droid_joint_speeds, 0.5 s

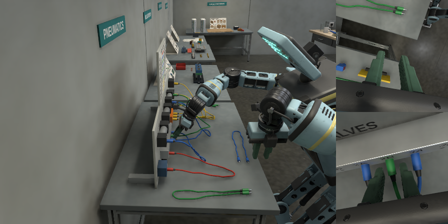R joints 123 16 -110 73 71 -58 67, 701 -94 67, 54 0 -84, -1 -100 -1, 27. L joints 152 78 -98 103 117 -106 -55, 407 416 277, 2 -25 -97, -100 -5 -1, 26. Torso joints 408. Base. Camera 655 1173 761, 6 -91 -40, -100 -6 -2

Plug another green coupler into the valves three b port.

[0.11, 0.05, 0.07, 0.11, 0.06, -0.13, -0.02, 0.76, 0.00, 0.00, 0.00, 0.00, 0.00, 0.00, 0.00, 0.77, 0.000, 0.000, 0.000, 0.000]
